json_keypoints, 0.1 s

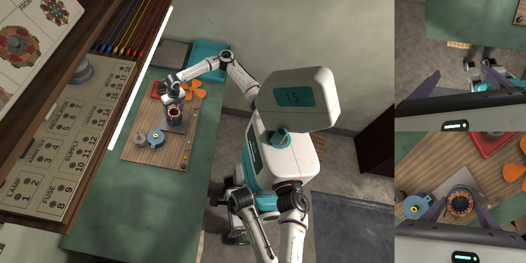R 470 -406 945, 0 0 -100, -87 -50 0, 88. L 273 240 1080, 0 0 -100, 0 -100 0, 128. Base. Camera 484 462 2103, -10 -53 -84, -99 9 6
{"right": {"points": [469.6, -405.9, 1064.9, 516.4, -379.4, 944.9, 423.0, -432.7, 944.8]}, "left": {"points": [273.1, 239.7, 1200.1, 273.1, 165.7, 1080.0, 272.9, 313.7, 1080.1]}, "base": [0.0, 0.0, 0.000]}

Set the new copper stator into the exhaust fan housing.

{"right": {"points": [469.4, -405.9, 1062.8, 512.1, -381.9, 942.9, 427.3, -430.2, 942.8]}, "left": {"points": [272.2, 240.2, 1200.1, 272.3, 166.2, 1080.1, 272.1, 314.2, 1080.1]}, "base": [-0.1, 0.0, 0.000]}
